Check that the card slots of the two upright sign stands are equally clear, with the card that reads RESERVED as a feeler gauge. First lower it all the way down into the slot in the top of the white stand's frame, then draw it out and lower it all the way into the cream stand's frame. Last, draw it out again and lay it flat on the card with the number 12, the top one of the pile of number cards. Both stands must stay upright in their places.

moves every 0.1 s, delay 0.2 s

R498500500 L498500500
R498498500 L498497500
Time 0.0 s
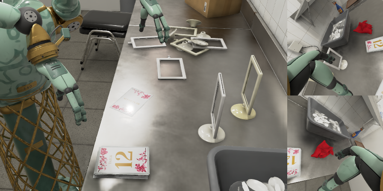C537 R458596373500600500564500424081t513490603i518589604m503590605e391535373 L506588451500600500436500576081t513510603i518411604m503411605e456531435

R498491500e502493499 L498491500e501492499
R498483500e502484499 L498483501e502483499
R498477501e502479500 L498477501e502479499
R498474501e501479500 L498473500e500479499
R498475500e501480500 L498475500e500480499
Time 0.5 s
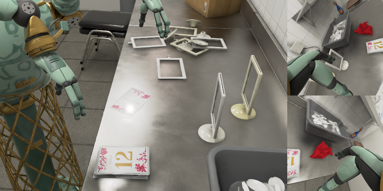C537 R458589373500600500564500424081t513490603i518589604m503590605e391529373 L506581451500600500436500576081t513510603i518411604m503411605e455524435

R498479500e502481499 L498479500e502481499
R498481500e503482499 L499480500e502481499
R499481500e502482499 L499481500e502481500
R499484500e503483499 L498484500e503482499
R498492500e504488499 L498491501e504487499
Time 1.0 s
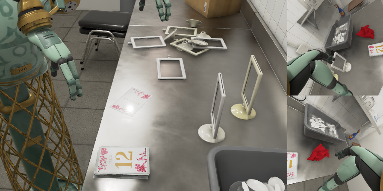C537 R458577373500600500564500424081t513490603i518589604m503590605e391517373 L506569451500600500436500576081t513510603i518411604m503411605e455513435

hold
L498500500
hold
hold
R496499499 L497504501500503500500t500499501i500501501m500502500
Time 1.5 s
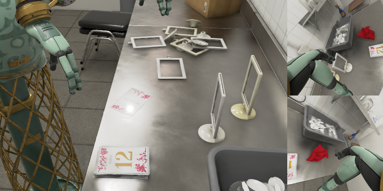C537 R458575373500600500564500424081t513490603i518589604m503590605e391514373 L506567451500600500435500576081t513510603i518411604m503411605e456509435

R493499498 L497511502500508500500t500490501i500510501m500510500
R489500496 L496521503500515500500t500489501i500512501m500512500
R486500493 L495531504500521499500t500486501i500511500m500512500
R482500491 L494539505500526499500t500488500i500510499m500512500
R479500489 L493544505500529500500t500489500i500511500m500512500
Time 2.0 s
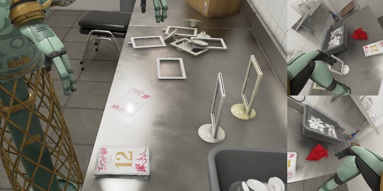C537 R454575371500600500564500424081t513490603i518589604m503590605e388513371 L505576452500600500453500588064t513499605i518423606m503422605e462510440

R478500488 L493547505501531500500t500489500i500512500m500512500
R477500487 L493547505501532499500t500489500i500512500m500512500
R477500487 L493546505500532499500t500496500i500502500m500501500
R478500488 L493546505500531500500t501487497i500508498m500504498
R480500490 L493547506501531500500t500497500i500502500m500503500
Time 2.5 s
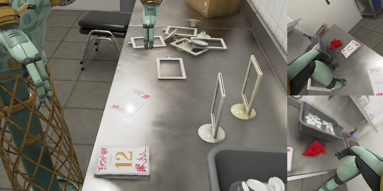C537 R443575365500600500565500424081t513490603i518589604m503590605e375513367 L502602455500600500510500599032t513483605i518439605m504439605e482521450

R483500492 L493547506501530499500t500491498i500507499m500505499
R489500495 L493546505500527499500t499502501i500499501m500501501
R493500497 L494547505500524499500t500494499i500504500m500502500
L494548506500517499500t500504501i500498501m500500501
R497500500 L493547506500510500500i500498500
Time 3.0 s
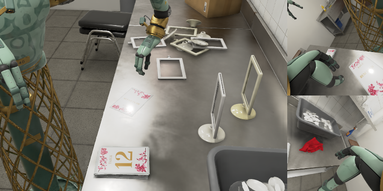C537 R436575361500600500565500424081t513490603i518589604m503590605e368514364 L499629458500600500560500580022t513477604i518443605m504442605e493542453

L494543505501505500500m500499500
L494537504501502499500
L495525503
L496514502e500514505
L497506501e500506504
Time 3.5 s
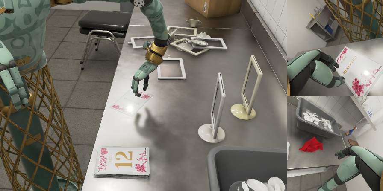C537 R436575361500600500564500424081t513490603i518589604m503590605e367514364 L497650460500600501568499573026t513480604i518441605m504441605e496561455

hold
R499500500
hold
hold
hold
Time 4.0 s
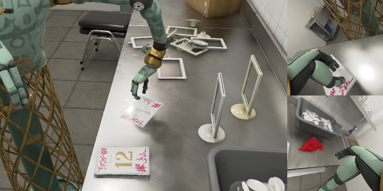C537 R436575361500600500564500424081t513490603i518589604m503590605e368514364 L497652460501600501568499573026t513480604i518441605m504441605e496562457

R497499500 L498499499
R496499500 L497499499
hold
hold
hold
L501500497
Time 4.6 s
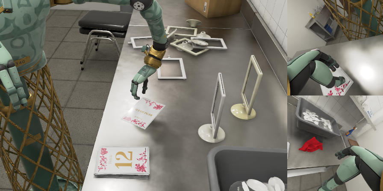C537 R435575361500600500564500424081t513490603i518589604m503590605e367514364 L496652460501600501568499574026t513480604i518441605m504441605e496561456

L504501492
L509503483
L514504477
L515504474
L514504475499499500500
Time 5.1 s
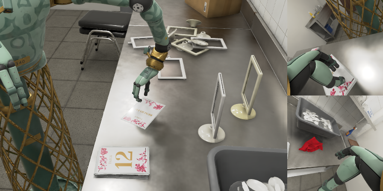C537 R435575361500600500564500424081t513490603i518589604m503590605e367514364 L500653455500600501568499573026t513480604i518441605m504441605e495564453

L510503481
L506501489
hold
L499499499
hold
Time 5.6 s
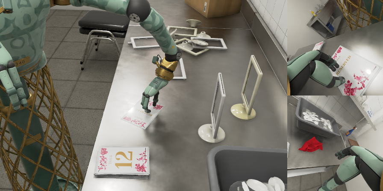C537 R435575360500600500564500424081t513490603i518589604m503590605e367514364 L506655445500600500567500574026t513480604i518441605m504441605e494568450

hold
L498500500
L498502500
L498504501
L498505501
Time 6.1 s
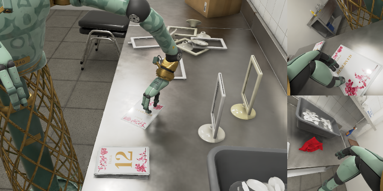C537 R435575361500600500564500424081t513490603i518589604m503590605e367514364 L507655444500600500567500574026t513480604i518441605m504441605e494569450

L498505501
L498504500
L498505500
L498505500
L498499500
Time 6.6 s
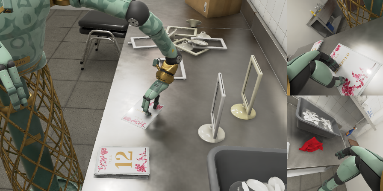C537 R435575361500600500564500424081t513490603i518589604m503590605e367514364 L507658445500600500567500574026t513480604i518441605m504441605e493572451

hold
hold
hold
hold
hold
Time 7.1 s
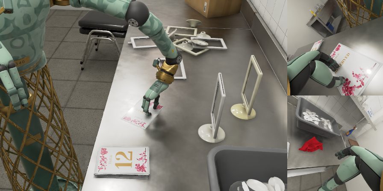C537 R436575361500600500564500424081t513490603i518589604m503590605e367514364 L507658444500600500567500574026t513480604i518441605m504441605e493572451

L498500500
L498501500
L495501500t499500500
L491501501
L484501501
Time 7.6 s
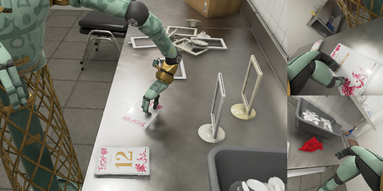C537 R435575361500600500564500424081t513490603i518589604m503590605e367514364 L506658445500600500567500574027t512480604i518442605m504441605e493571450

L477501502
L470501503t501500500
L465501503i500499501
L463501503t502499500
L464501503
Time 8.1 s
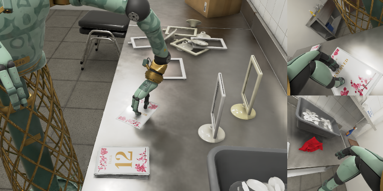C537 R435575361500600500564500424081t513490603i518589604m503590605e367514364 L494658446501600500567499574027t511481604i518443605m504441605e494565448

L468501503t502499500
L473501503i501496501
L481501502
L488501501
L493501501i500496500
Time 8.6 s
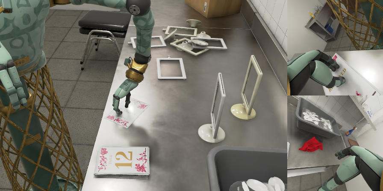C537 R435575361500600500564500424081t513490603i518589604m503590605e367514364 L479658447500600500567500574026t513480604i518443605m504441605e495563449

Lt499500500
hold
hold
L493501501
L486501501
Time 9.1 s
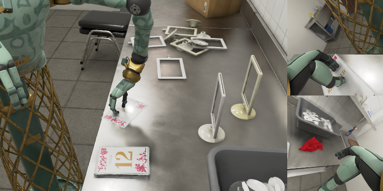C537 R435575361500600500564500424081t513490603i518589604m503590605e367514364 L478658447500600500567500574027t513480604i518440605m504441605e495563449

L477501502e501502506
L470501503e502501510
L474501503i500499501
L482501502
L490501501i500500501
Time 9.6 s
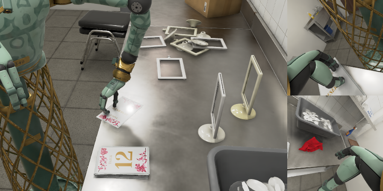C537 R435575361500600500564500424081t513490603i518589604m503590605e367514364 L467658448500600500567500574027t512480604i518440605m504441605e495563453

L495501500501500500500
L498501500t501500500
hold
hold
L493501501i500500499
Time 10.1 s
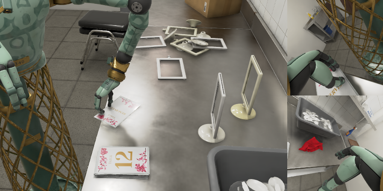C537 R435575360500600500564500424081t513490603i518589604m503590605e368514364 L465658448500600501567499574027t512480604i518441606m504441605e495563453

L487501502
L484501502
L485501501t501500501
L490500501
hold
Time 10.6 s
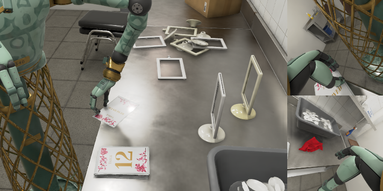C537 R435575361500600500564500424081t513490603i518589604m503590605e367514364 L460658449500600501567499574026t513480604i518441605m504442605e495565454

hold
hold
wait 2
L498501500t500500499e501500510
Le502499526
Le501498535
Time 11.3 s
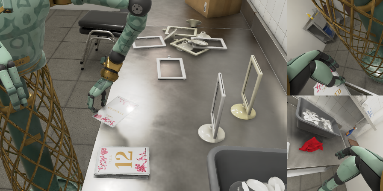C537 R435575361500600500564500424081t513490603i518589604m503590605e367514364 L459658449500600501567499574027t513480605i518441605m504441605e496565456

Le498500536
L498500500e496501533
Le494503530
Lt500501500e494504522
Le495503516
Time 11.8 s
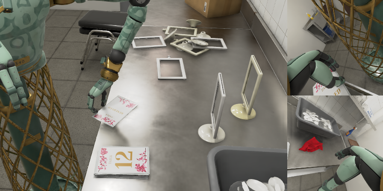C537 R435575361500600500564500424081t513490603i518589604m503590605e367514364 L459658449500600501567499574026t513480604i518441605m504441605e494565476

Le496503511
L498500500e497502507
Le498501505
hold
Le499501502
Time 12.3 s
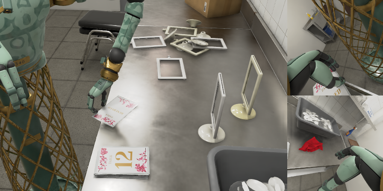C537 R435575361500600500564500424081t513490603i518589604m503590605e367514364 L459658449500600501567499574027t513480604i518441605m504441605e492566483

L498499499501501499500
L498497499503502497500
L497494499507503493500
L497491497511504489500e501498499
L497491496516504485500e506502485
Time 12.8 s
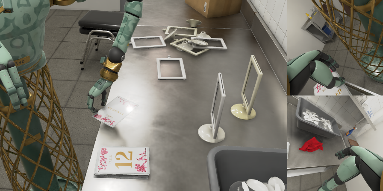C537 R435575361500600500564500424081t513490603i518589604m503590605e367515364 L459657449504600504568494573027t513480604i518441605m504441605e491566485

L498492493520502481500e509510469
L497495490521501479500e509518450
L494497487521500478500
L490499481522500478500
L485502476522500478500
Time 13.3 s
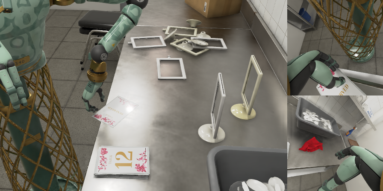C537 R435575361500600500564500424081t513490603i518589604m503590605e367515364 L459653446532589532564455562027t513480604i518441605m504441605e494570472

L482506476521500478500
L483511480521501478500e453528443
L487515487521501479500e450528460
L492517494520500479500e449527473
L499516501517500482500e457523486
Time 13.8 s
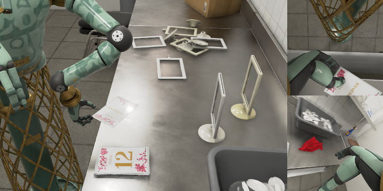C537 R435575360500600500564500423081t513490603i518589604m503590605e367514364 L452655435564544563532410530027t513480604i518441605m504441605e473588428

L506513507514501486500
L511509510510501489500
L513505511506500492500
L511503510504500495500
L507502508
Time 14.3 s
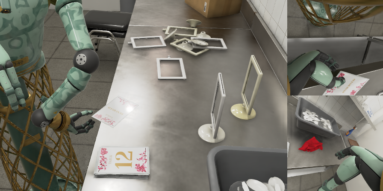C537 R435575360500600500564500424081t513490603i518589604m503590605e368514364 L454660437572505569503400503027t513480604i518441605m504441605e458597426

L503501505501500499500t500496500i500504500m500505500
hold
Lt500496500i500504500m500505500
Lt500496500i500504500m500505500
Li500504500m500505500
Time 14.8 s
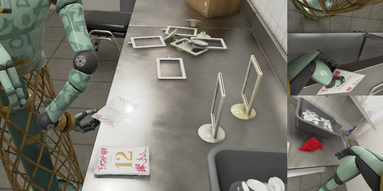C537 R435575360500600500564500424081t513490603i518589604m503590605e367514364 L457661440572499570500400500020t513477604i518444605m504445605e458598426

Lt500497500i500504500m500505500
Lt500497500i500505500m500505500
Lt500496500i500505500m500505500
Li500505500m500505500
Lt499496500i500505500m500505500
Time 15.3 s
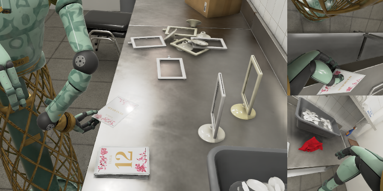C537 R435575360500600500564500424081t513490603i518589604m503590605e367514364 L457661439572500570500400500009t513473604i518451605m504453605e458598426

Lt499496500i500505500
Lt500496500i500504500
Lt501500500
Lt501497499i500503499m500502499
Lt501492497i499505497m500504498
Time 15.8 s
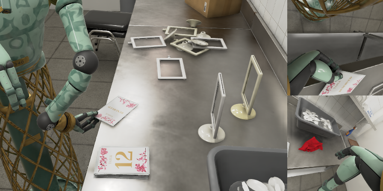C537 R435575360500600500564500424081t513490603i518589604m503590605e367514364 L457661439572500570500400500000t513469605i518457606m504457606e458598426

Lt500491497
Lt500491497i500505498m500504498
hold
Li500506498
Lm501504498
